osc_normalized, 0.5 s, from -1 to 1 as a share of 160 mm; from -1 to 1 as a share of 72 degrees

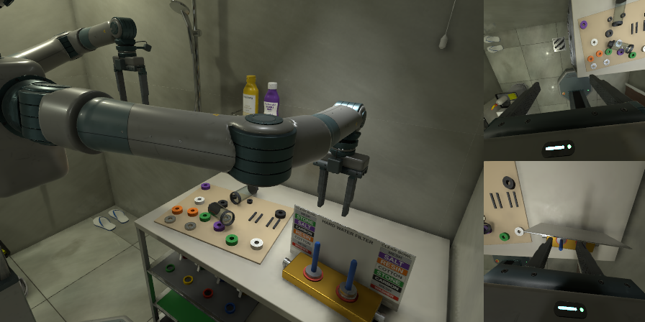R 528 -698 245, 0 -1 -100, -10 -100 1, 60. L 490 103 445, 0 0 -100, 0 -100 0, 128. Base. Camera -158 -860 678, 75 52 -41, 57 -82 1

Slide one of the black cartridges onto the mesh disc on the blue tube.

[0.422, 0.568, -0.206, -0.001, -0.005, 0.014, 0.06, 0.002, 0.000, -0.001, 0.000, 0.000, 0.000, -1.00, 0.000, 0.000, 0.000]
